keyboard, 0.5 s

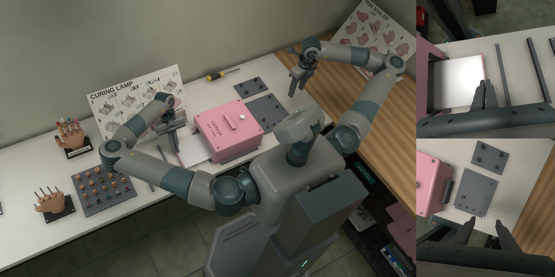R 458 1277 1159, 0 100 0, 76 0 65, 60. L -89 1434 921, 17 93 -33, -89 0 -46, 4. Base. Camera 1464, 3 82 57, 100 -4 0

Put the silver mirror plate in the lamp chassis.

L> d41 w21 x4
